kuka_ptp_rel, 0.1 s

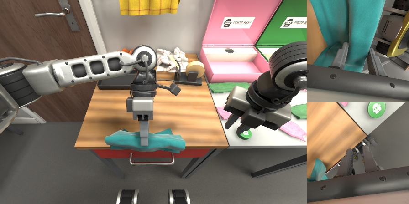R joints 60 66 -63 138 -99 98 99, 296 -229 902, 0 0 -100, -50 -86 0, 22. L joints 70 19 -83 99 -71 100 -7, 274 24 886, -61 0 -80, -80 0 61, 39. Torso joints 382. Base. Head 0 52. Camera 115 0 1248, 62 0 -79, 0 -100 0

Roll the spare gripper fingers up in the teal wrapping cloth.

L: PTP_REL {A1 -0.85, A2 -0.15, A3 -0.37, A4 -0.24, A5 0.59, A6 -0.02, A7 0.03}
L: GRIP(28.6)
